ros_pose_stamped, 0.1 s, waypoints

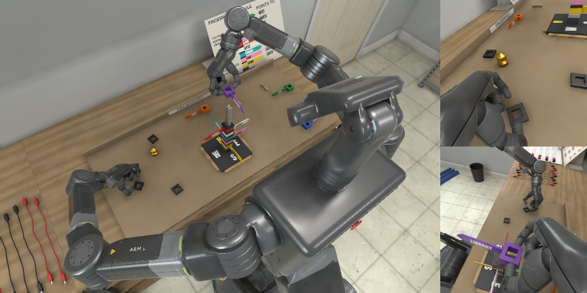R 431 -66 317, -47 -7 -88, 9 99 -13, 16, tips 17 25 107, 17 67 108, 6 44 63, -10 42 56, -22 42 51. L 460 322 38, -33 -30 -90, -67 74 0, 26, tips 16 -18 106, 16 -75 108, 6 -43 74, -10 -41 66, -21 -39 60. Base. Camera -76 328 1004, 43 -31 -85, -57 -82 1
right_pose: {position: {x: 0.4314, y: -0.0663, z: 0.3167}, orientation: {x: -0.061, y: -0.967, z: 0.050, w: 0.241}}
right_gripper: {position: 0.0160}
right_thumb: {thumb_x: 0.0172, thumb_y: 0.0249, thumb_z: 0.1068}
right_index: {index_x: 0.0171, index_y: 0.0672, index_z: 0.1082}
right_middle: {middle_x: 0.0063, middle_y: 0.0445, middle_z: 0.0630}
right_ring: {ring_x: -0.0098, ring_y: 0.0421, ring_z: 0.0562}
right_little: {little_x: -0.0221, little_y: 0.0424, little_z: 0.0512}
left_pose: {position: {x: 0.4599, y: 0.3225, z: 0.0382}, orientation: {x: 0.349, y: -0.909, z: 0.082, w: 0.211}}
left_gripper: {position: 0.0263}
left_thumb: {thumb_x: 0.0160, thumb_y: -0.0181, thumb_z: 0.1062}
left_index: {index_x: 0.0161, index_y: -0.0754, index_z: 0.1081}
left_middle: {middle_x: 0.0063, middle_y: -0.0433, middle_z: 0.0739}
left_ring: {ring_x: -0.0096, ring_y: -0.0406, ring_z: 0.0664}
left_little: {little_x: -0.0210, little_y: -0.0387, little_z: 0.0597}
base: {forward: 0.0000, left: 0.0000, turn_left: 0.000}

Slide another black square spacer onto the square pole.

right_pose: {position: {x: 0.4367, y: -0.0463, z: 0.3117}, orientation: {x: -0.004, y: -0.972, z: -0.002, w: 0.235}}
right_gripper: {position: 0.0011}
right_thumb: {thumb_x: 0.0179, thumb_y: 0.0355, thumb_z: 0.1021}
right_index: {index_x: 0.0192, index_y: 0.0544, index_z: 0.1026}
right_middle: {middle_x: 0.0063, middle_y: 0.0446, middle_z: 0.0630}
right_ring: {ring_x: -0.0099, ring_y: 0.0415, ring_z: 0.0563}
right_little: {little_x: -0.0215, little_y: 0.0414, little_z: 0.0519}
left_pose: {position: {x: 0.4598, y: 0.3218, z: 0.0388}, orientation: {x: 0.348, y: -0.909, z: 0.082, w: 0.212}}
left_gripper: {position: 0.0272}
left_thumb: {thumb_x: 0.0161, thumb_y: -0.0167, thumb_z: 0.1071}
left_index: {index_x: 0.0161, index_y: -0.0755, index_z: 0.1080}
left_middle: {middle_x: 0.0063, middle_y: -0.0433, middle_z: 0.0740}
left_ring: {ring_x: -0.0096, ring_y: -0.0407, ring_z: 0.0664}
left_little: {little_x: -0.0208, little_y: -0.0386, little_z: 0.0597}
base: {forward: -0.0003, left: 0.0005, turn_left: 0.000}
